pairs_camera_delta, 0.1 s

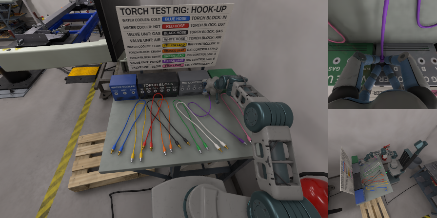R 295 -145 928, -7 -6 100, -76 -65 -9, 19, tips 0 -22 156, 20 0 156, 0 16 154, -16 0 154. Base. Head -6 49. Camera 690, 0 -66 -75

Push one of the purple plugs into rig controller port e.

position x=+3 y=-2 z=-23 rotation rx=-0.5 ry=+0.3 rz=+0.4 grip=+17 thumb thumb_x=+0 thumb_y=-7 thumb_z=+2 index index_x=+10 index_y=+0 index_z=+3 middle middle_x=+0 middle_y=+10 middle_z=+3 ring ring_x=-10 ring_y=+0 ring_z=+4 | base forward=+0 left=+0 turn_left=+0.0 | head pan=-0.1 tilt=+0.0
